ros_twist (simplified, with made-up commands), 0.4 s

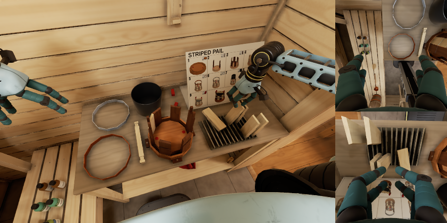R 421 -415 989, 1 0 -100, -2 100 0, 18, tips 18 -18 131, 19 16 130, -19 16 130, -19 -16 130. L 434 263 1153, 0 0 -100, 0 -100 0, 112, tips 19 66 131, 19 -66 131, -19 -66 131, -19 66 131. Base. Head -15 54. Camera 123 -20 1461, 56 -15 -81, -26 -96 0

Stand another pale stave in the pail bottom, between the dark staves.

right_twist: {linear: {x: -0.003, y: -0.004, z: -0.008}, angular: {x: 0.00, y: 0.01, z: -0.01}}
right_gripper: {position: 0.022}
right_thumb: {thumb_x: 0.000, thumb_y: 0.000, thumb_z: 0.000}
right_index: {index_x: 0.000, index_y: 0.005, index_z: 0.003}
right_middle: {middle_x: 0.000, middle_y: 0.005, middle_z: 0.003}
right_ring: {ring_x: 0.000, ring_y: -0.007, ring_z: 0.003}
left_twist: {linear: {x: 0.001, y: 0.000, z: 0.000}, angular: {x: 0.00, y: 0.00, z: 0.00}}
left_gripper: {position: 0.112}
left_thumb: {thumb_x: 0.000, thumb_y: 0.000, thumb_z: 0.000}
left_index: {index_x: 0.000, index_y: 0.000, index_z: 0.000}
left_middle: {middle_x: 0.000, middle_y: 0.000, middle_z: 0.000}
left_ring: {ring_x: 0.000, ring_y: 0.000, ring_z: 0.000}
cmd_vel: {linear: {x: 0.000, y: 0.000}, angular: {z: 0.000}}
head: {pan: 0.00, tilt: 0.00}
